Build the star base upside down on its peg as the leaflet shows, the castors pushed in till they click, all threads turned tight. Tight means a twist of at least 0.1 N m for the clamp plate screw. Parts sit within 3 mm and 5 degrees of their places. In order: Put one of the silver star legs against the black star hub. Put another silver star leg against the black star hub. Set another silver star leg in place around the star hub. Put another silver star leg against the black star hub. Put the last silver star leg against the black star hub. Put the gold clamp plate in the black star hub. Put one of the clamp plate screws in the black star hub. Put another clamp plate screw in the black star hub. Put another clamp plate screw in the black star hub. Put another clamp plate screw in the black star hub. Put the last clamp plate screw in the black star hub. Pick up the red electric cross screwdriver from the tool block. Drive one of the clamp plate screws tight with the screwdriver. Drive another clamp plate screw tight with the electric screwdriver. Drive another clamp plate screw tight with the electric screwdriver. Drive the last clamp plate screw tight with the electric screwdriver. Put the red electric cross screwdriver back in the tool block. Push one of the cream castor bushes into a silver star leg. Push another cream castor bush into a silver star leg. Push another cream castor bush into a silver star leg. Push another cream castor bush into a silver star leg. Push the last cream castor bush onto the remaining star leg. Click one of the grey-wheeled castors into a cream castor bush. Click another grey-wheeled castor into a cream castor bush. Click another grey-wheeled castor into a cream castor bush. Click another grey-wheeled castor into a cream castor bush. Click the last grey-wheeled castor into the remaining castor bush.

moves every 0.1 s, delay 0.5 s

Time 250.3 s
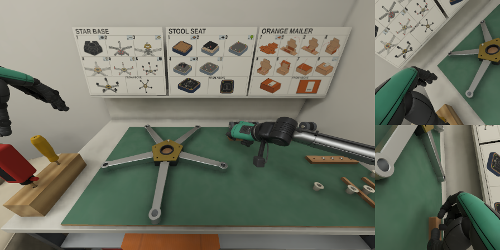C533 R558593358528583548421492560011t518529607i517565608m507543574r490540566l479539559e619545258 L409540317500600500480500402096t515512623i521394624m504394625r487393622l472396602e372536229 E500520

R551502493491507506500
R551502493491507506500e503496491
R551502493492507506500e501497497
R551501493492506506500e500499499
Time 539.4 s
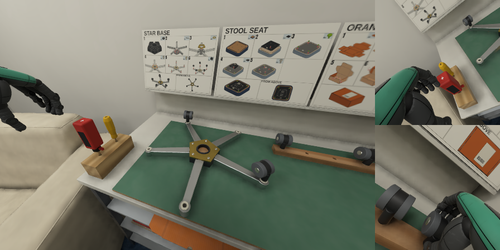C533 R696592333509592537529462588054t515508624i521578626m504576626r487577622l472575609e627543237 L409541318500600499480499402062t515492624i521415626m504415625r488414622l473412609e372535229 E500520

R500494500t503547484i499472492m501483495l500497500
R500488500i499471492m501482495r500492498l500496500
R500482500t500545483i499471492m501481495r500492498l500494500
R500479500r501492498
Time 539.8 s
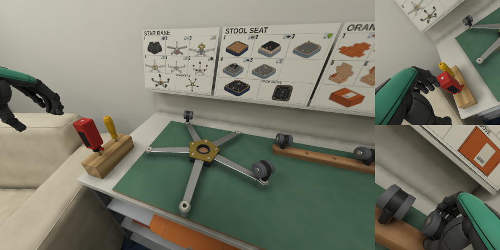C533 R696592333509592537529462588049t516512625i521576626m504576625r487576622l472573609e627543237 L409541318500600499480499402062t515492624i521415626m504415625r488414622l473412609e372535229 E500520

R500485500
R500494500
R500499500t499547482i499474491
hold
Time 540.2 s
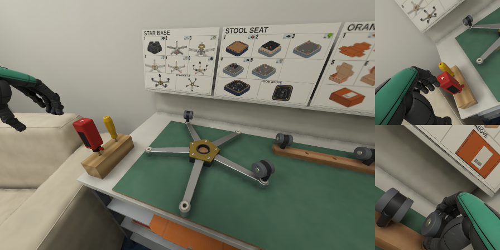C533 R696589332509592537529462588043t519516624i521574625m504573625r487575622l472570609e627542236 L409541318500600499480499402062t515492624i521415626m504415625r488414622l473412609e372535229 E500520

R498498500
R487488503499502499500
R475477507499503499500
R464471511500503498500
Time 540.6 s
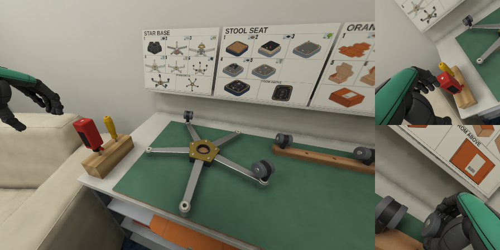C533 R696584333509592537529462588042t518515625i521572626m504572626r488574621l472567609e627541235 L409541318500600499480499402062t515492624i521415626m504415625r488414622l473412609e372535229 E500520

R457472513501503498500
R453479515503502498500
R450487516503501499500
R449491516503500499500e499504493
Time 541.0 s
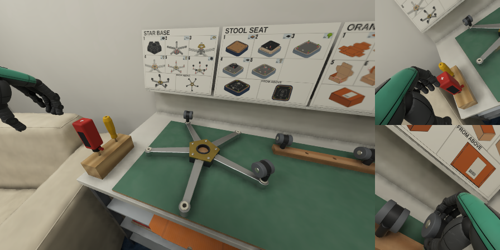C533 R692581333511593536530462587043t516514625i521572625m504572626r488574621l472567609e627541232 L409541318500600499480499402062t515492624i521415626m504415625r488414622l473412609e371535229 E500520

R449491516504499499500e499503497
R448491517504499500500e499501501
R448490517504499500500e500499505
R448491517503500499500
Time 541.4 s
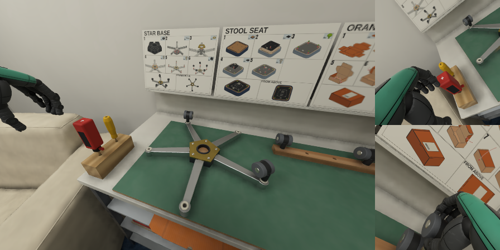C533 R674571339515591539532459585043t516514625i521572625m504572626r488574621l472567609e628543222 L409541318500600499480499402062t515492624i521415626m504415625r488414622l473412609e372535229 E500520

R448492517503500499500t500548482i500475492
R449496519503499500500
R450501520
R450505522500500501500
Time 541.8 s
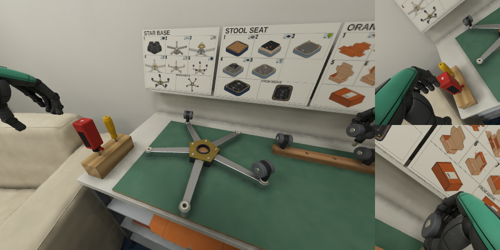C533 R651567347515589544531454583043t516514625i521572625m504572626r488574621l472567609e628544220 L409540318500600499480499402062t515492624i521415626m504415625r488414622l473412609e372535229 E500520

R451508523499500501500
R451510523498500501500e493486537
R451510523498500502500
R452508523
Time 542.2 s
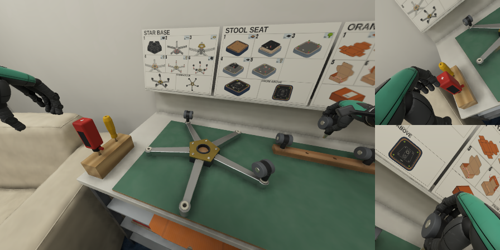C533 R629564354516586548530450581043t516514625i522572625m505572626r488575621l472567609e628542226 L409540318500600499480499402062t515492624i521415626m504415625r488414622l473412609e372535229 E500520

R452511523499500501500
R451510523499500501500e480491540
R452510523499500501500
R458509522498500501500
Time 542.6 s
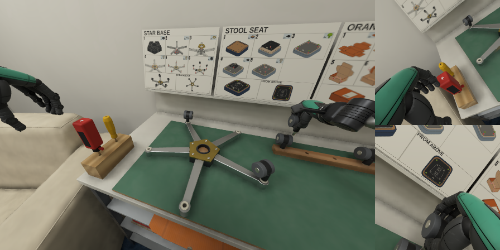C533 R607568364514588546531452582043t516514625i522572625m505572626r488575621l472567609e626538240 L409541318500600499480499402062t515492624i521415626m504415625r488414622l473412609e372535229 E500520

R465509521498499501500
R474508519498499500500
R481508517498499499500
R484507516498498499500
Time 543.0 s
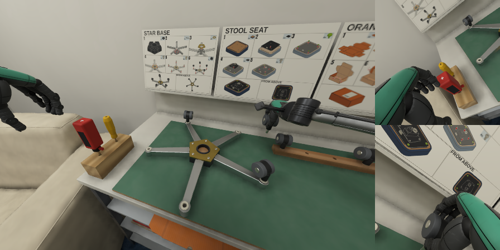C533 R586573374513589544532454583043t515514625i522572625m505572626r488575621l472567609e618533257 L409541318500600499480499402062t515492624i521415626m504415625r488414622l473412609e372535229 E500520

R486507516498498499500e482499517
R487506516498498499500e483498514
R487506514
R492504508499499499500
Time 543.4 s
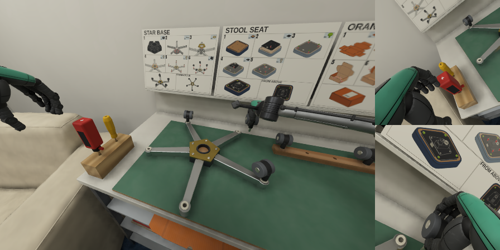C533 R572577383512590541532457585043t515514625i522572625m505572626r488575621l472567609e609532271 L409540318500600499480499402062t515492624i521415626m504415625r488414622l473412609e372535229 E500520

hold
hold
R500499499
hold
